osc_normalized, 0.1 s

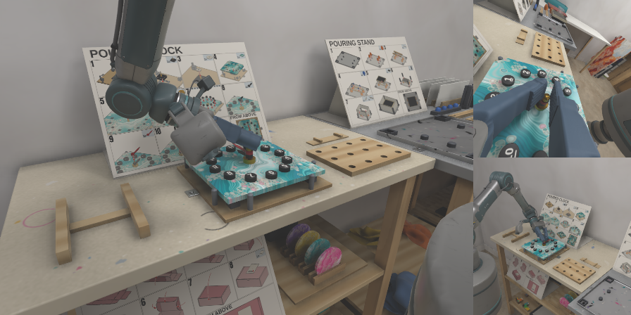R 503 -229 72, -56 -68 -47, -81 56 16, 11. Base. Camera 175 235 280, 57 -72 -39, -79 -62 -2

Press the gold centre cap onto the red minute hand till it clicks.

[-0.001, -0.001, 0.007, 0.000, 0.000, 0.000, 1.00, 0.000, 0.000, 0.000]
